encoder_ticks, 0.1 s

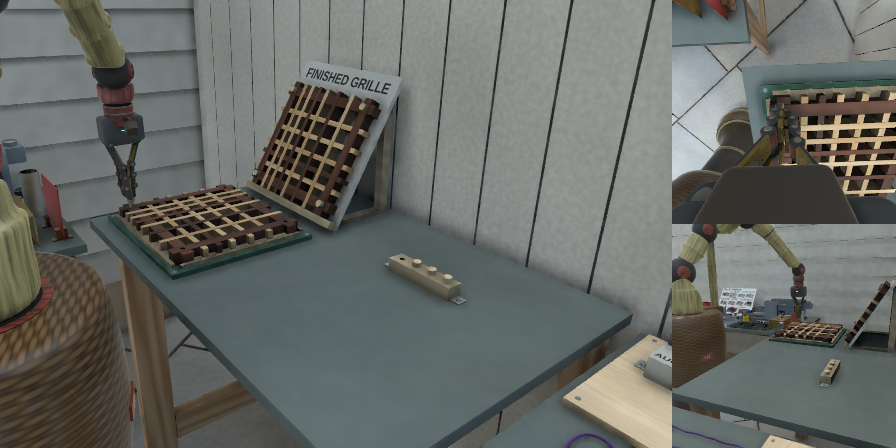R joints -77 34 25 75 -1 45 -34, 188 649 931, 1 0 -100, 93 37 1, 0. Torso joints 274. Base. Camera 277 -703 1386, 28 88 -39, 96 -29 2
1177,2431,2337,2904,2040,2563,1656,0,274,0,0,2048

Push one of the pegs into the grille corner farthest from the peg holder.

1177,2442,2341,2901,2040,2552,1656,0,273,0,0,2048
